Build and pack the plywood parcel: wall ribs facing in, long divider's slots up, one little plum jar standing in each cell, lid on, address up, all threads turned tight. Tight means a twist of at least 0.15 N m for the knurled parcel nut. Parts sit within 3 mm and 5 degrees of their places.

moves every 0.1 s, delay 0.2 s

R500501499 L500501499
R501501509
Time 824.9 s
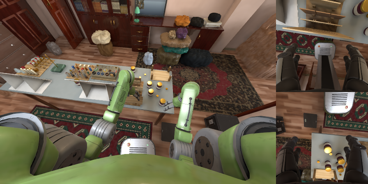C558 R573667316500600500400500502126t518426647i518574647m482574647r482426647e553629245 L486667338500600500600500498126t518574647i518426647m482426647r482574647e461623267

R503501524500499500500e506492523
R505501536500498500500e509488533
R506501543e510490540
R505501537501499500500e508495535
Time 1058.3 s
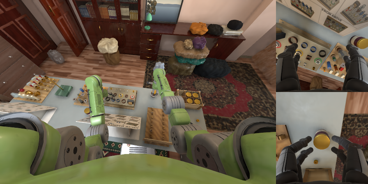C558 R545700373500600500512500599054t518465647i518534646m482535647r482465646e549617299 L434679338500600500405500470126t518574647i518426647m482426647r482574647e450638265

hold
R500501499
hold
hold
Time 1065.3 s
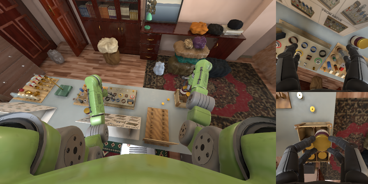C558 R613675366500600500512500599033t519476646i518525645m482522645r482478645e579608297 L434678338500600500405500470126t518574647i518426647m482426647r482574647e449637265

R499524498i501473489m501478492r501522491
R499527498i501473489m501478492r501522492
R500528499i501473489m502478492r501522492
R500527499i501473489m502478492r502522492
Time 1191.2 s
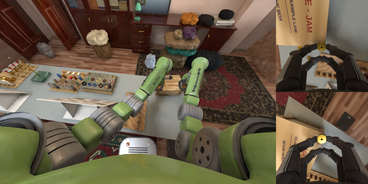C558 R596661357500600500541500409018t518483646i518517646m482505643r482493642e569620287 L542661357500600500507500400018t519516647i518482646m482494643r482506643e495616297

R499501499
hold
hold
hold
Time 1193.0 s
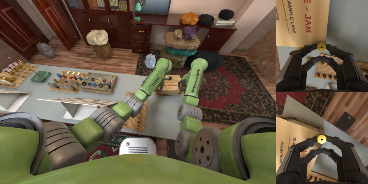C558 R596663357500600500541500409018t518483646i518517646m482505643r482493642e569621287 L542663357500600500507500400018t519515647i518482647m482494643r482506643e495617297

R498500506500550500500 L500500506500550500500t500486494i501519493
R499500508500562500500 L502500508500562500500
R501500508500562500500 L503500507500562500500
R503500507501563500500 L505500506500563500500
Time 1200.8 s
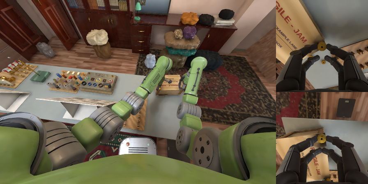C558 R596662360500600500472500404018t519483646i518517646m482505642r482494643e570622291 L543662360500600500431500427018t519517647i518483647m482494643r482508643e496611300

R506500506501563500500t500513495i500480492m500492497r500509496 L508500501500562499500t499485494i500522491m500507497r500493497
R507499504500562500500i500481493m500493497r500508497 L508500499500562499500t500487495i500520492m500505498r500495498
R508499502500562500500t500512495i500482493m500493497r500507497 L508500498500562500500t500488496i500518493m500504499r500496499
R508500500500563499500t500512496i500483494m500494498r500506498e505491502 L508500496501563500500t500489496i500517493m500503499r500497499
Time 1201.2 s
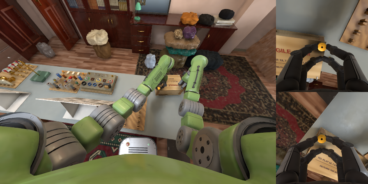C558 R598662363500600500412500452018t519483646i518517646m482505643r482493643e571618292 L546662362500600500400500496018t518516646i518483647m482495642r482507642e498608301

R508500497500563499500t500511496i500484494m500495498e504492501 L507500493500562500500i500516494m500502499r500498499e504495498
R508500495500563500500r500505498e504492499 L505500492500562500500t500490496i500515494m500501499r500499499e503497500
R507500494500563500500t500510496i500486495m500496498r500504498e504492498 L503500491500562500500i500514495m500501500r500499500e502502497
R505500492500563500500m500497499 L501500490500563499500t500491497m500501500e500504496
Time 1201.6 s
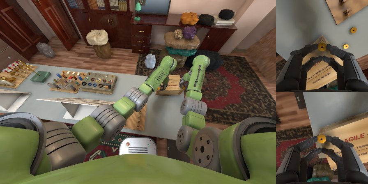C559 R602663363500600500413500549018t518483647i518516647m482505643r482493644e572614292 L550663360500600500442500582018t518517647i518483647m482494642r482508643e500605300

R504500490500563500500t500509497i500487496m500498499r500503499 L499500489500563499500i500514495r500499500
R502500490500563500500i500488496 L497500489500562500500m500501500
R500500489500563500500r500502499 L495501490500562500500i500513495m500500499r500500499
R497500489500563499500m500498499 L494501491500562500500t500491497m500499500
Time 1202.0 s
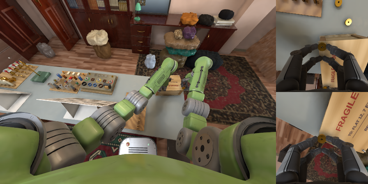C558 R604664360500600500484500599019t518483647i518517647m482506643r482493644e573611290 L551663356500600500527500596018t519517647i518483647m482494643r482508643e500609298

R495500490500563500500t500508497i500488496 L492500492500562500500t500492497i500512496r500501500
R493500491500563500500m500499500r500502499 L491500494500562500500t500491497
R492500492500563500500i499489496 L490501496500563500500i500513495m500501500r500499500
R490500494500563500500i499489496r500501500 L489501498500563500500
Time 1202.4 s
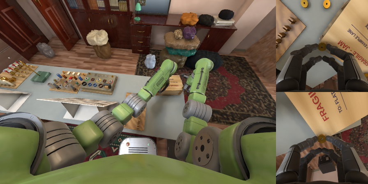C558 R603664356500600500567500574019t518483647i518517647m482506643r482492644e571608286 L548663353500600500592500540019t519517647i518483647m482493643r482509643e497612295

R490500496500562500500t501507498i499489496 L489500500500563500500
R489500499500563500500i499489496 L490500502500563500500
R489500500500563500500i499489496m500499500 L491501504500563500500
R490500503500563500500e498498503 L492501506500562500500
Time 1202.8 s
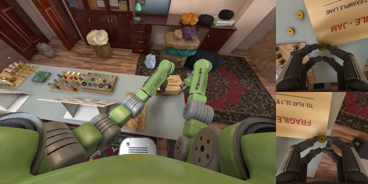C558 R600664355500600500600500506019t518483647i518517647m482506644r482492644e569605284 L545663353500600500593500464018t519517647i518483647m482494643r482508643e495612295

R491500504500559500500t500506498i499490497m500501500r500500499e499504504 L493500506500558500500
R494500503500538500500t500505498i499491497r500499500 L496500504500538500500i500512496m500499500r500501500
R497500501501515500500i499491497m500501500 Lt500492497
Ri499491497
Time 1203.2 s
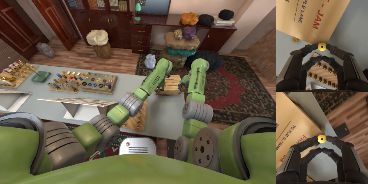C558 R597664356500600500568500427019t518483647i518518647m482507644r482492644e568604284 L542664356500600500533500405018t519517647i518483647m482493643r482509643e494609296

R499500499500500500500i499490497
Rt500506498i499489496m500499500r500501500 Lt500491497m500501500r500499500
R499500499i499488496 Li500513495
Rt500505498i499491497 Lt500493498i500510497
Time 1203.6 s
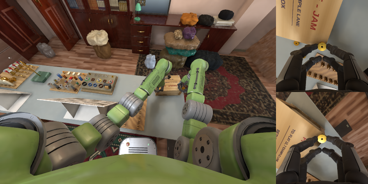C558 R597664356500600500566500425019t518483647i518518647m482507644r482491644e568604284 L542664356500600500531500405019t519517647i518483647m482493643r482509643e494609296

R499500499500498500500t500502500i500497500 L499500499500498500500t500498499i500504499
R499500498500495500500t500499500i500501500m500501500r500499500 L499500499500496500500t500501500i500499500m500499500r500501500
R500499498500491500500t500499500i500501500m500502500r500498500 L499500498500492500500t500501500i500499500m500498500r500502500
R501499497500485500500t500498500i500502500m500503500r500497500 L500499497501485500500t500501500i500498500m500497500r500503500
R504498496501468500500t500497500i500502500m500504500r500496500 L502498495501467500500t500502500i500497500m500496500r500504500
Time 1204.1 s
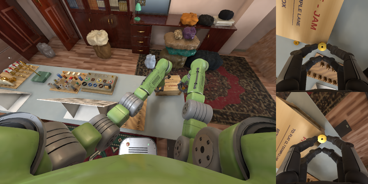C558 R597664356500600500569500427021t518482647i518519648m482507644r482492644e568604284 L542664356500600500533500406020t519518647i518482647m482493643r482509643e494609296

R506497495501451500500t500494500i500505500m500509501r500491501 L504497493500450500500t500505499i500495499m500491501r500507501e503499499
R508498496500442500500t500496500i500504499m500511502r500490502 L506498493500441500500t500505499m500489502r500509502
R508499498500440500500i500502499m500510502r500491502 L507500494500440500500m500490503r500508503
R508500501500439500500m500507501r500494501e506509506 L508500496500439500500t499500500i500499500m500493502r500506502e504499501
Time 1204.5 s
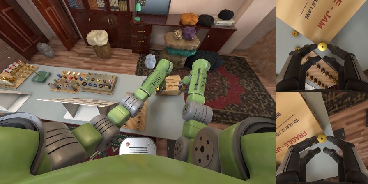C558 R599663355500600500593500463028t518478647i518522648m482512644r482487644e569606283 L544663355500600500570500429027t519522647i518479647m482488643r482513643e495610295

R508501502500440500500m500504501 L508500498500439500500r500504501
R507500504500440499500 L508500500500439500500t500499500m500497501r500503501
R506500505500440500500 L508500502501440500500
R504500506500439500500m500501500 L506501504501439500500
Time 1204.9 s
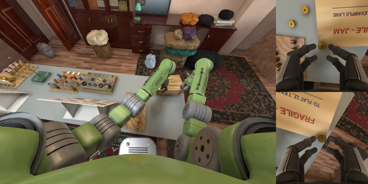C558 R602662355500600500589500546032t518476647i518524647m482522646r482478646e571609285 L547662353500600500600500507032t518524647i518476646m482478646r482521646e497609295

R503500507500439500500 L505500505500439499500
R500500508501440500500 L504500507500440499500
R498500508501440500500 L502500507500439500500
R496500508500440499500 L500500508500439500500
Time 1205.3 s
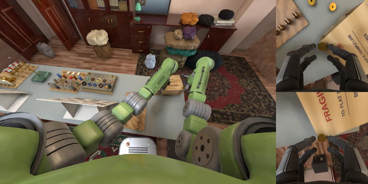C558 R605662359500600500513500599032t518476647i518524647m482523647r482477646e573611289 L550662355500600500551500586032t519524646i518476647m482477647r482523647e500608298

R495500507500440499500e501509511 L498500508501439500500e502494505
R493500506500440500500 L496500508501439500500
R492500505500440500500 L495500507500439500500
R491499503500440500500 L493499506500440499500
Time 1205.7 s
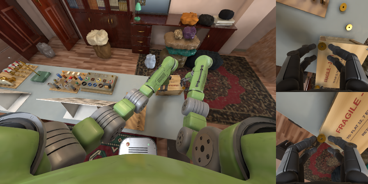C558 R603661362500600500434500575032t518476647i518524647m482523647r482477646e573614292 L551661359500600500467500594032t519524646i518476647m482477647r482523647e500605300

R490501501500440500500 L492500504500440499500
R490500499500440500500 L490501502500439500500
R490500497500440500500 L490500500500439500500
R491500495500440500500 L489500498500440500500
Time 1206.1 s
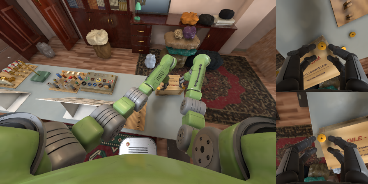C559 R600661364500600500400500509032t518476647i518524647m482523647r482477646e572616293 L549661361500600500412500547032t519524646i518476647m482477647r482523647e499606301

R492501493500439500500 L490501497500439500500
R493500493500440500500 L491501495500439500500
R494501492500440500500 L492501493500440500500
R496500490500440500500 L493503492500440500500
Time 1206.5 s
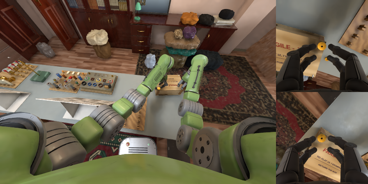C558 R597661362500600500436500423032t518476647i518524647m482523647r482477646e570621292 L545661361500600500412500453032t519524646i518476647m482477647r482523647e497610300

R498501489500440500500e499503494 L494505492500444500500
R501503490500440500500e500504495 L496504494500463500500e499502498
R502505491500444500500e501506497 L498501497500485500500e500498499
R501504494500463500500e501506500 Le501496502
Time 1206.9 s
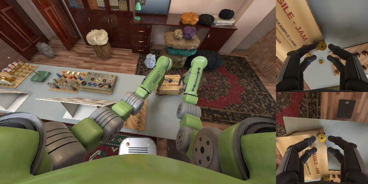C558 R596661358500600500516500401032t518476647i518524647m482523647r482477646e569624289 L542662359500600500473500404032t519524646i518476647m482477647r482523647e495614298

hold
hold
R499500499500500500500 L499500499
hold
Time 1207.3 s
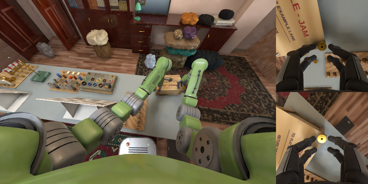C558 R596663357500600500556500417032t518476647i518524647m482523647r482477646e570626288 L542663358500600500479500402032t519524646i518476647m482477647r482523647e495614298

hold
R499500499500501500500t500504499i500497500m500497500r500502500 L499500499500501500500t500498500i500503500m500503500r500497500
R499500499500502500500t500506499i500495500m500495500r500504500 L499501499500502500500t500495500i500505500m500505500r500495500
Rt500506500i500495500 Li500505500m500505500r500495500
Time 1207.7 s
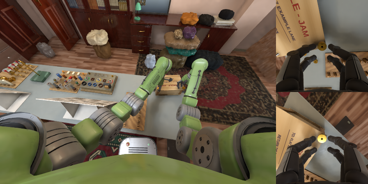C558 R596663357500600500556500417031t518477647i518523647m482523647r482477646e570626288 L542662358500600500479500402031t519523646i518477647m482477647r482523647e495614298

Rt500504500i500495500m500495500r500504500 Lt500495500i500505500m500505500r500495500
Rt500499500i500495500m500495500r500504500 L499500499t500495500i500505500m500505500r500495500
R499501500500504500500i500499500r500504501 L500500499500504500500t500496499i500506498m500506498r500494498
R498501503500524500500t500505499i500494498m500495499r500504499 L501500502500524500500t500488494i500518492m500517492r500483492
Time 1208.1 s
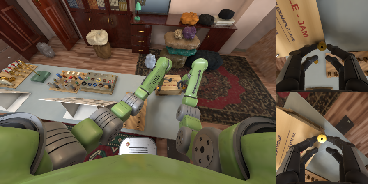C558 R596662357500600500555500416022t518482647i518519647m482518647r482482646e570626288 L542663358500600500477500403022t519518647i518481647m482482647r482517647e495614298

R497500506500546500500t500514495i500482492m500485493r500515493 L503500505500546500500t500482491i500528486m500524487r500476487
R497500508500559500500t500521491i500472486m500476487r500524487 L504500506500558499500t500485493i500524489m500516492r500483492
R499500508500562499500t500519492i500473487m500481490r500519490 L506499505500561499500t500485494i500524490m500512495r500488495
R501500508500563499500t500517493i500475489m500488494r500511495 L507499503501561499500i500523490
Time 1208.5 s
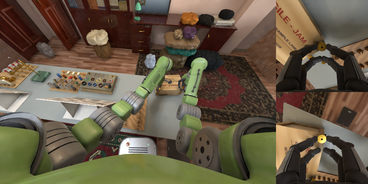C559 R596663358500600500514500401019t518483646i518517646m482507643r482492643e570624289 L543663360499600500439499421017t519516646i518483646m482494641r482505642e496612299

R503499507501563500500t500516494i500477490m500490496r500510496 L508499501501562500500m500511495r500489495
R505499506501563500500t500515494i500478491m500491496r500509497e504489506 L509500499500563500500t499486494i500522491m500510495r500490495
R507500504500563500500i500479491m500492496r500508497e505491507 L509500497500563500500t499486495i500520492m500509496r500491496e507491503
R508500503500563500500t500514495i500480492m500493497r500507497 L508499495500562500500t500487495m500508496r500492496e506495500
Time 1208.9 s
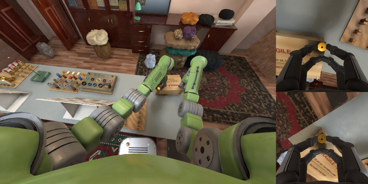C559 R597663362500600500432500427018t518483646i518517646m482505642r482494642e570619291 L546663362500600500400500496018t519517646i518483646m482494642r482505642e498608300

R508500501500563499500i500481493m500494497r500506497 L506500494500561500500i500518493m500508497r500492497e504497498
R508499498500563499500t500513495i500482493m500494498r500505498 L505500492500562500500t500487495m500507497r500493497e503497498
R508500496500563500500t500512495i500483493m500495498r500504498 L504500491500563500500t500488495i500517493
R507500494501563500500t500511496i500484494m500496498r500503499 L501500490500562500500m500506497r500494497
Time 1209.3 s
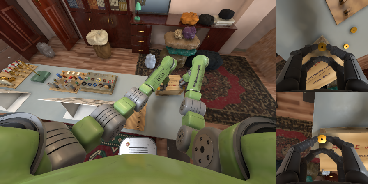C559 R601663363500600500402500519019t518483647i518517646m482505643r482493643e572614292 L550663360500600500443500582018t519517646i518483646m482494643r482506643e500606300

R506500493500563500500i500485495m500497499 L499500489500562500500t500489496i500516494
R504500492500562500500r500502499e502494496 L497500489500562500500m500505498r500495498e499502497
R502500490500563500500t501510496i500486495m500498499e501499499 L495500490500562500500e497504495
R500500490500563500500r500502499 L493500491500562500500
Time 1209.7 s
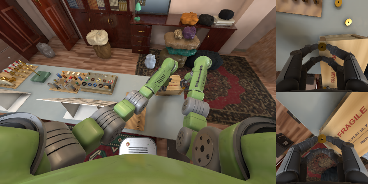C558 R604664362500600500444500583019t518483647i518518647m482506643r482493643e573612291 L551664357500600500516500599018t519517646i518483646m482494643r482506643e500608298

R499500490500563500500m500498499r500501499 L492500492500562500500i500515494
R496500490500563500500i500487495 L491500494500562500500m500505498r500495498
R494500490500563499500i500486495 L490500496500563500500m500504498r500496498
R492500492500563500500i500485495r500503499 L489500498500563500500t499490496
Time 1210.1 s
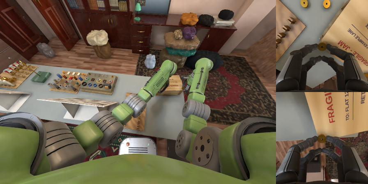C558 R604664358500600500529500596019t519483647i518517647m482506643r482492643e572612288 L549664353500600500587500550018t519517646i518483646m482494643r482506643e498612296

R491500494500563500500 L489500500500563500500
R490500495500563500500t500511496i500484494m500497498r500504499 L490500502500562500500
R490500497500563500500 L491500504500562500500
R490500500500563500500t500510496i500485494r500503499 L492500506500563500500
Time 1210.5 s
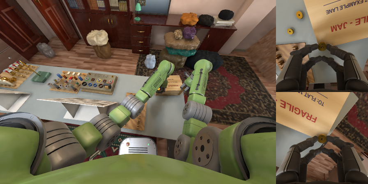C558 R602664355500600500593500537019t519483646i518518647m482506643r482492643e570608285 L545664353500600500593500464018t518517646i518483646m482494643r482506643e495612294

R490500501500559500500i500485495m500497499e497495501 L494500506500558500500e500493504
R493500501500539500500e498501502 L496500504501538500500
R497500500
L499500499500503500500
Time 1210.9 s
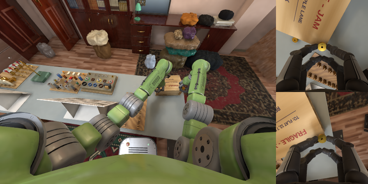C558 R598664355500600500589500455019t519483646i518518647m482506643r482493643e569604283 L543664356500600500536500407018t518517646i518483646m482494643r482506643e494609295

hold
hold
R499500499500498500500t500507497i500489496m500498499r500502499 L499500498500498500500t500492497i500512496
R500500498500496500500t500503499i500496499m500499500r500501500 L499500498500495500500t500497499i500504499m500501500r500499500
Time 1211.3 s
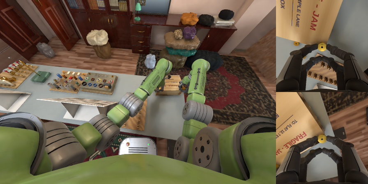C558 R598664355500600500587500450019t519483646i518518647m482506643r482493643e569605284 L542664356500600500530500405018t518517646i518483646m482494643r482506643e494609296

R500499498501492500500t500499500i500501500m500501500r500499500 L499499498500491500500t500501500i500499500m500499500r500501500
R501498498501485500500t500499500i500501500m500501500 L500498497501485500500t500501500i500499500m500499500r500501500
R504497498500467499500t500498500i500502500m500502500r500498500 L502497495501468500500t500502500i500498500m500498500r500502500e501498499
R507497498500450499500t500498500i500502500m500503500r500497500 L504497493500452500500t500502500i500498500m500497500r500503500e502497497
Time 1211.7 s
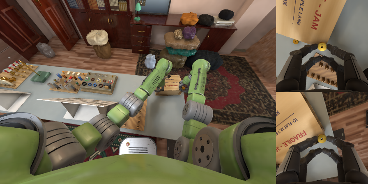C558 R598664355500600500591500458022t519482647i518519647m482507643r482492643e569605283 L542664356500600500539500408021t518519647i518481647m482493643r482507643e494609295

R508498499500441500500t500495500i500505500m500509501r500492501 L505498493500444500500t500505500i500495500m500492501r500508501
R508500500500438500500t500496500m500512502r500489502 L506500494500442500500t500504500m500489502r500511502
R508500503500438500500i500502500m500511503r500490503 L508500496500441499500t500502500i500498500m500489503r500511503
R507500505500438500500i500500499m500508502r500493502 L508501498500441499500m500492502r500508502
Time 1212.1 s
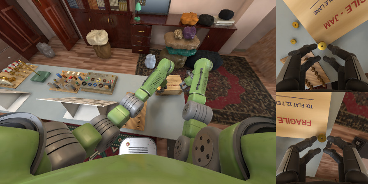C558 R602662355500600500593500537031t519477647i518523647m482515644r482485644e570607284 L545662353500600500592500461031t518524647i518477647m482486644r482514644e495610294

R505500506500438500500r500495501 L508501500500441500500m500495501r500505501
R503500507500438500500m500503501r500497501 L507500502500441500500
R501500508500439499500 L506500503500441500500
R499500509500439499500 L506500504500441500500
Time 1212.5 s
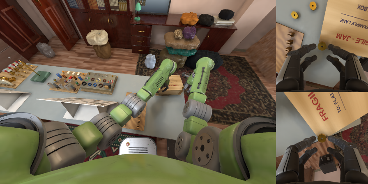C558 R604662357500600500541500591031t519476647i518523646m482522646r482478646e572609287 L548662353500600500594500533031t518524647i518477647m482478646r482522646e497610295

R497500508500439500500 L505500505500442500500
R496500507500438500500 L503500507501442500500
R494500506501438500500 L500500508501441500500
R492500505500439500500 L499500508500441499500
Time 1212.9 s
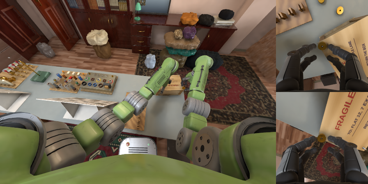C558 R604662361500600500456500590031t519476647i518523646m482523647r482477647e573611291 L551662356500600500539500592031t518524647i518477647m482477646r482523646e500608297

R490500503500439500500 L497500507500442499500
R490500502500439500500 L495500507500442500500
R490501499500439500500e498514504 L494500506500442500500e501494505
R490500498500439500500 L493500505501441500500
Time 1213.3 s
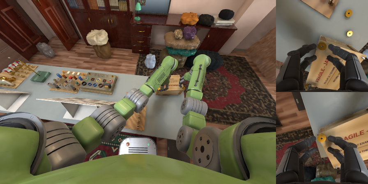C558 R601662363500600500401500513031t519476647i518523646m482523647r482477647e572614293 L550662360500600500449500586031t518524647i518477647m482477646r482523646e500606300

R490500496500439500500 L491501503500441500500
R491500494500439500500 L491499502500442500500
R492500492500438500500 L490500500500442500500
R494500491500439500500 L490501498500442500500
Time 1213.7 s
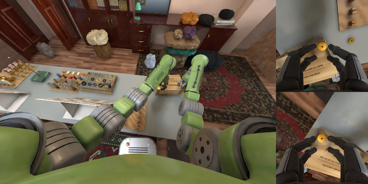C559 R597661363500600500419500441031t519476647i518523646m482523647r482477647e571618293 L548661362500600500404500529031t518524647i518477647m482477646r482523646e499606301

R497500490500439500500 L490501496500441500500
R498502490500439500500 L491500494500441500500
R500503490500438500500 L492502493501441500500
R502504491500443500500 L494505493500446500500
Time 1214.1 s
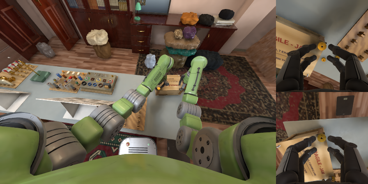C558 R596661359500600500505500400031t519476647i518523646m482523647r482477647e570624290 L544661361500600500420500440031t518524647i518477647m482477646r482523646e497610300

R502504494500463500500 L496505495500465500500
R500502497500485500500
L499501498500498500500
hold
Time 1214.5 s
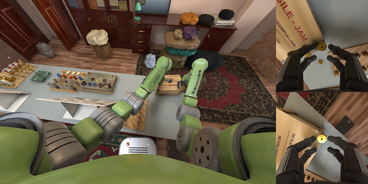C558 R597663357500600500556500417031t519476647i518523646m482523647r482477647e570627288 L543663359500600500461500408031t518524647i518477647m482477646r482523646e495613299

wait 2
R499500499500501500500t500505500i500496500m500495500r500505500 Lt500495500i500506500m500504501r500496501
R499500500500502500500 L499500500500502500500
Rt500505500i500496500m500495500r500505500 Lt500495500i500506500m500505500r500495500
Rt500505500i500496500m500494500r500505500 Lt500495500i500505500m500506500r500494500
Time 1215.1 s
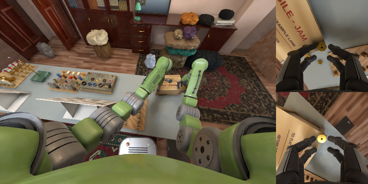C558 R596662357500600500556500417027t519479647i518522646m482521647r482479647e570626289 L543663359500600500460500408026t518521647i518479647m482478647r482521647e496613299

Ri500496500r500505500 Lt500495498i500508497m500507497r500492497
R499501499500504500500t500504498i500495498m500494498r500505498 L499500499500504500500t500488495i500518492m500517493r500483493
R498501502500524500500t500512495i500483493m500485493r500515493 L501500501500522500500t500482492i500526487m500522489r500478489
R497501505500546500500t500517492i500476489m500478489r500522489 L503500504500543499500t500485494i500524489m500515493r500485493
